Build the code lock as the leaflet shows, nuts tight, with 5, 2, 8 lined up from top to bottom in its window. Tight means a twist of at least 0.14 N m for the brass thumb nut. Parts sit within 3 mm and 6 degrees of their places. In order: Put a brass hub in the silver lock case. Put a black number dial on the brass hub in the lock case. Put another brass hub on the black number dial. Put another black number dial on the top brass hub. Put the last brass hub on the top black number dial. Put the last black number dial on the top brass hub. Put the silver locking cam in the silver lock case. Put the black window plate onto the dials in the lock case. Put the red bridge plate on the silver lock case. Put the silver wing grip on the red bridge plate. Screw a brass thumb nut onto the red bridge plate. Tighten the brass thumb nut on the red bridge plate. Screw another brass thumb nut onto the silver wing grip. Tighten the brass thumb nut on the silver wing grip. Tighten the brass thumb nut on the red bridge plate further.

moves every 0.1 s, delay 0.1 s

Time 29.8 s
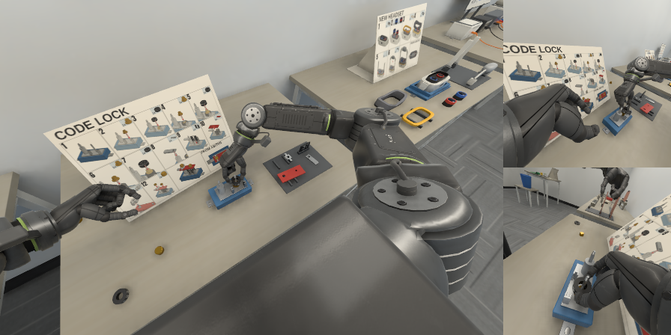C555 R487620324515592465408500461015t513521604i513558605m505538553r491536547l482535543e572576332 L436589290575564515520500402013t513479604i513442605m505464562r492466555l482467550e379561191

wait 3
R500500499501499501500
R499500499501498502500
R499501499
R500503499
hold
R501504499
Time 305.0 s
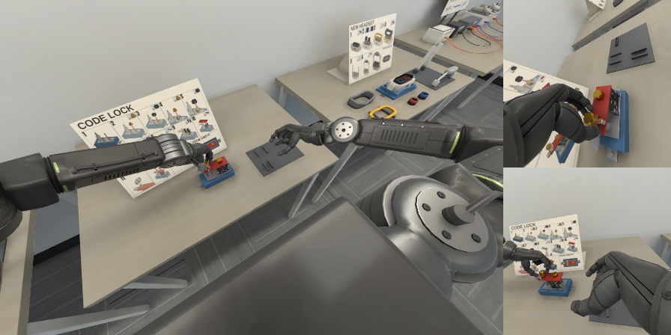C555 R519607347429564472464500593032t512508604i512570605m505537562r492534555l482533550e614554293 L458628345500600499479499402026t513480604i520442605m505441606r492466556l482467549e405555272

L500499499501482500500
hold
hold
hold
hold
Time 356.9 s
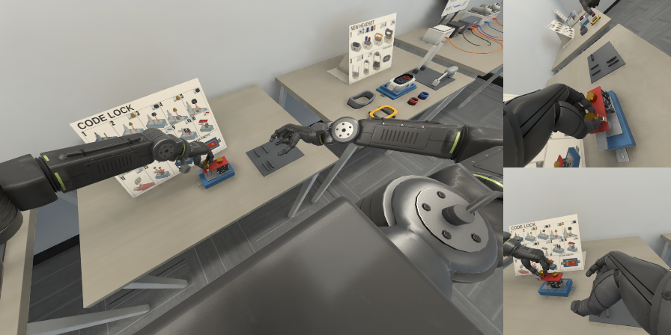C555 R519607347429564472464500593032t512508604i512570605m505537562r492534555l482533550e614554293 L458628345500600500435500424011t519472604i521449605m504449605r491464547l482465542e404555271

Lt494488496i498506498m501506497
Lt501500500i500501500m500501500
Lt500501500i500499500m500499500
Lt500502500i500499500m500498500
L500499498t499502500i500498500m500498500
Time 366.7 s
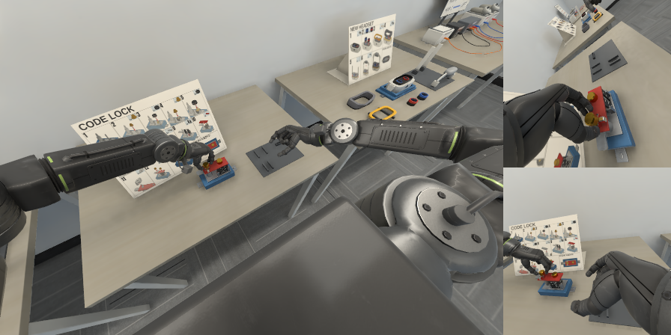C555 R519608347429564472464500593032t512508604i512570605m505537562r492534555l482533550e613555294 L458629345499600500430499428027t513480604i520441606m506442605r492466555l482467550e404558271

L500499498500537499500
L501500498500536499500
L500500498500532499500
L500501498501526499500
L500500498501519499500
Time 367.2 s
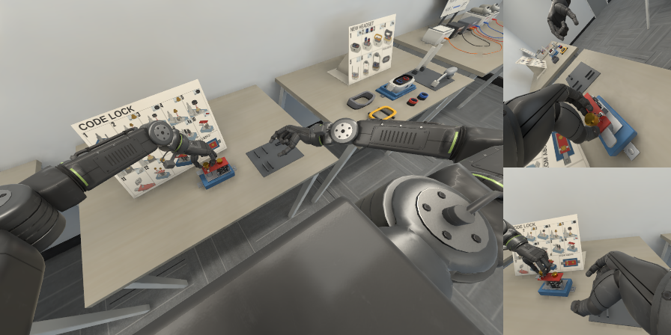C555 R519608347429564472464500593032t512508604i512570605m505537562r492534555l482533550e613555293 L458630345500600500405500468027t513480604i520441606m506442605r492466555l482467550e409568273

hold
hold
hold
hold
hold
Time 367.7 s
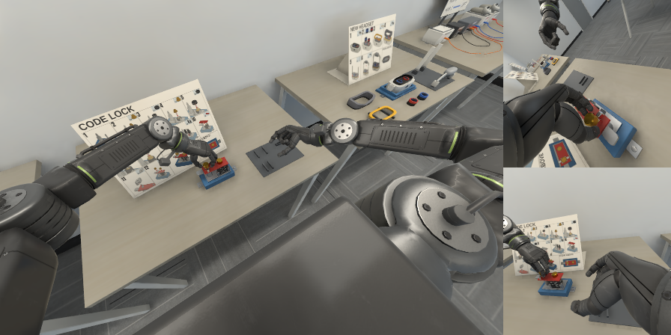C555 R519608347429564472464500593032t512508604i512570605m505537562r492534555l482533550e613555294 L458630345501600500403501477027t513480604i520441606m506442605r492466555l482467550e411569274

hold
hold
hold
hold
hold
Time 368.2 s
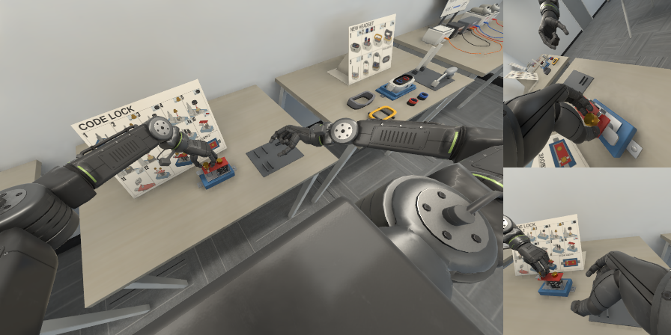C555 R519608347429564472464500593032t512508604i512570605m505537562r492534555l482533550e613555294 L458630345501600500403501477027t513480604i520441606m506442605r492466555l482467550e411569274

hold
hold
hold
hold
hold
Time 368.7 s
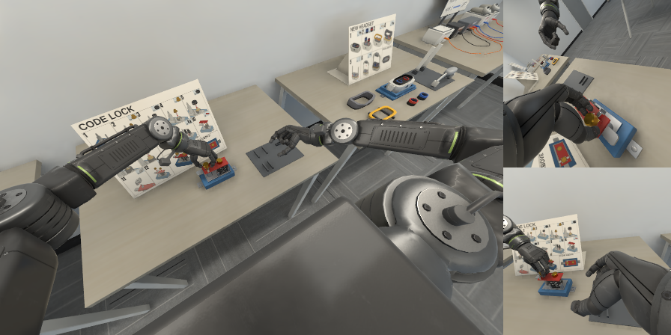C555 R519608347429564472464500593032t512508604i512570605m505537562r492534555l482533550e613555294 L458630345501600500403501477027t513480604i520441606m506442605r492466555l482467550e411569274

hold
Lt500496500i500506500m500505500
hold
Lt500496500i500506499m500505500
Lt500496500i500506499m500505500
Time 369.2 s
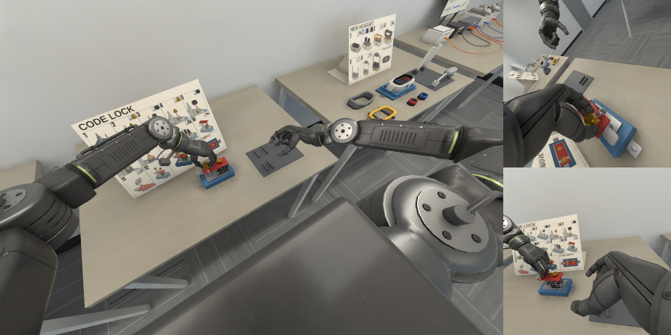C555 R519608347429564472464500593032t512508604i512570605m505537562r492534555l482533550e613555294 L458630345501600500403501477018t513477604i520447605m506446605r492466555l482467550e411569274

Li500505500m500505500
Lt500501500i500499500m500501500
Lt501490497i499503498m499504497r500500499l500500499
L499500498t502480493i499508496m499509495r500500497l500500498
Lt503473489i498513495m499513494l501500498
Li498512496l501500498
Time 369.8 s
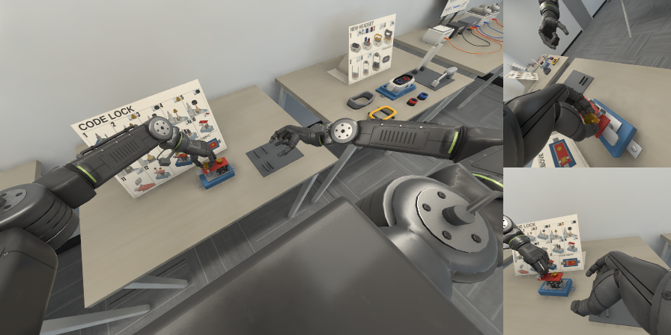C555 R519608347429564472464500593032t512508604i512570605m505537562r492534555l482533550e613555294 L458630345501600500403501477014t513475604i520449604m505448605r492466554l482467549e411569273

Lr500500498l501500498
Lm500513494r500500498
Li498513495r500500498l500500498
Lr500500498l500500498
hold
Lt502475490r500500498l500500498
hold
L500499499500497501500
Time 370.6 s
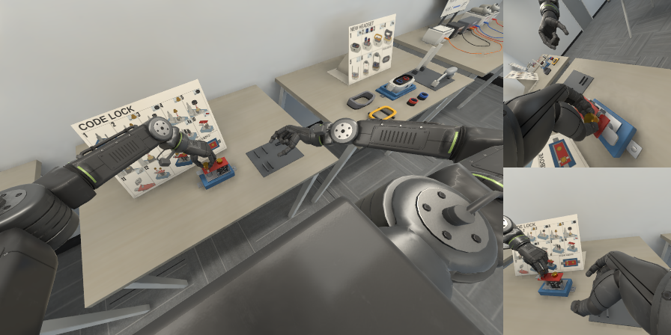C555 R519608347429564472464500593032t512508604i512570605m505537562r492534555l482533550e613555294 L458630345501600500403501477013t513474604i519449605m506448605r492467549l482467544e411569273

L500499499500492501500
L500499498500489501500r500499499l500499499e492494498
L500499498500487500500
L500499499500487500500
L500499499500487500500
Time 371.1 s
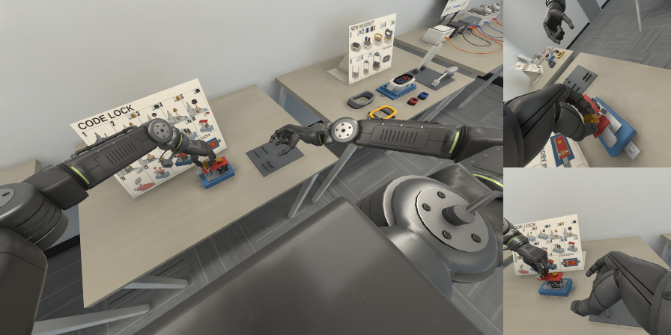C555 R519607347429564472464500593032t512508604i512570605m505537562r492534555l482533550e613554293 L458629345500600500407500464013t511475604i519450605m506448605r492466548l482466543e408566272

L499499499500487500500i499511496r499499499l500499500
L499499499500486500500
L499499499500486500500
L500499499500486500500t506475489i498509496m498514493r500499500
L500499499500487500500
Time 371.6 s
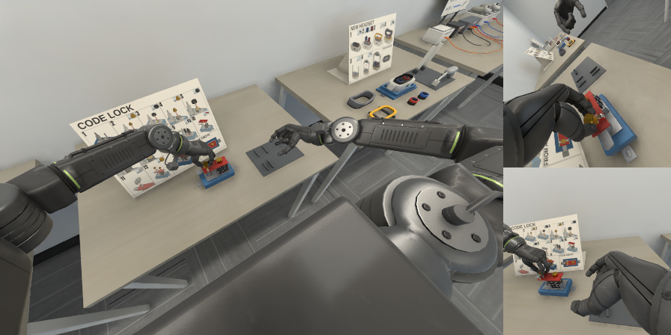C555 R519607347429564472464500593032t512508604i512570605m505537562r492534555l482533550e613554293 L458629345500600500415500447013t509474604i521452604m506447605r491465547l482465543e405564271

L500499499500487500500t508475489m498515493e498488501
L500499499500491500500t508481493i498506498m499511495r500499499l500499499
Lt509480493m499512495
Lt510477491i497508497m498514494
L500499499500499500500t510474489i497510496m498515493
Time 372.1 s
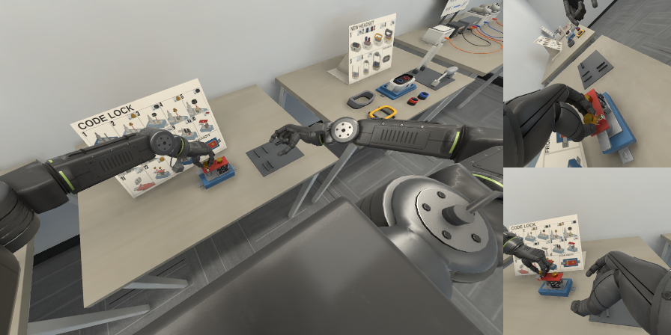C555 R519607347429564472464500593032t512508604i512570605m505537562r492534555l482533550e614555293 L458629345500600500422500437013t509474604i521451604m506447605r492464546l481464542e404561271

hold
Lt511474489
hold
L499499499500498500500
L499499500500495500500
L499499500500492500500
L499499500500491500500t512474489
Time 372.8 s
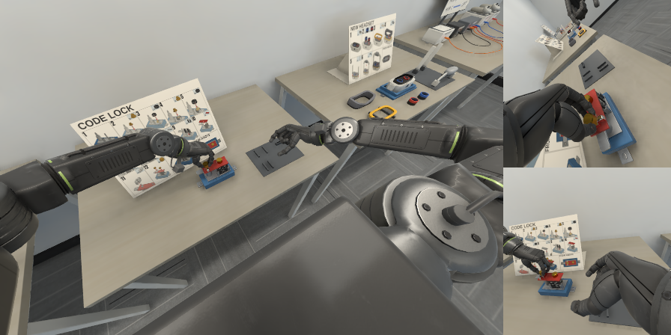C555 R519607347429564472464500593032t512508604i512570605m505537562r492534555l482533550e613555294 L458629345501600500424500435013t509474604i520452604m505447605r492464546l481464542e404560271

L499499500500490500500
L499499500500490501500
L499499500500490501500t513474489m500516492
L499499499500490501500e503484504
L499499499500490500500
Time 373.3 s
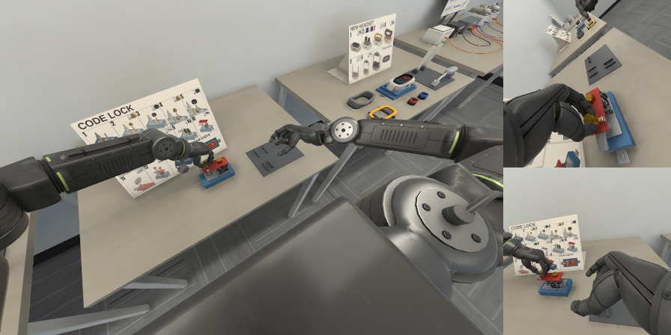C555 R519608347429564472464500593032t512508604i512570605m505537562r492534555l482533550e613555293 L458629345500600500433500425014t512475604i520451605m507447605r492464546l481464542e404556271

L500499498500490500500e502490502
L500499498500492500500
Le500503500
L500500498500497500500
hold
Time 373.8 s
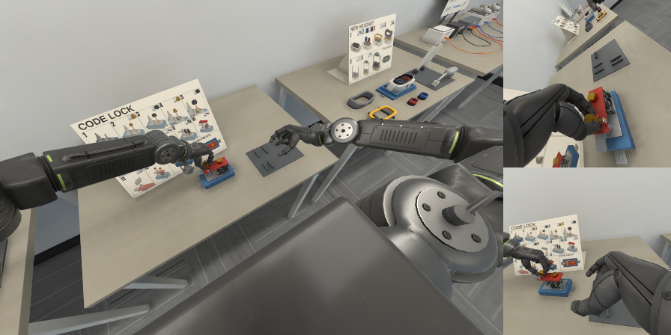C555 R519608347429564472464500593032t512508604i512570605m505537562r492534555l482533550e613555293 L458629345500600501441501419013t517475604i520451605m508447605r492464546l481464542e404554271

Lt504474489m497516492
hold
L499499498
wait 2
L499499498500495501500t502475489i498510496
L499499498500490501500
